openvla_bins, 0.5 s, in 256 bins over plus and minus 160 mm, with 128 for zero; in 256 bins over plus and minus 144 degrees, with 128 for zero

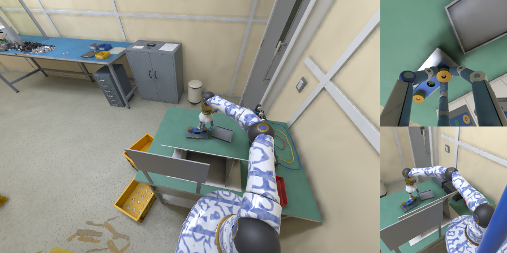R 99 12 917, 0 66 75, 15 74 -65, 27, tips 0 -21 146, 19 11 146, -19 11 146. Base. Head 11 49. Camera 767, 0 -66 -75

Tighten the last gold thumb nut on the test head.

128 128 128 128 157 161 16 128 138 124 116 121 121 140 121 122 128 128 128 128 128
